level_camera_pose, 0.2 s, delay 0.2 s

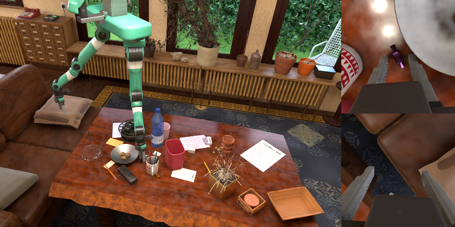R -809 1282 1735, 0 100 0, -63 0 77, 80. L -137 1392 1341, 7 99 -11, -62 13 77, 34. Base. Camera 1417, 3 59 81, 100 -5 0
R298820684500600500437500577080 L466848585507599489438513577034 B500500500

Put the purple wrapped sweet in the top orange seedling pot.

L466850585508599490438512577034
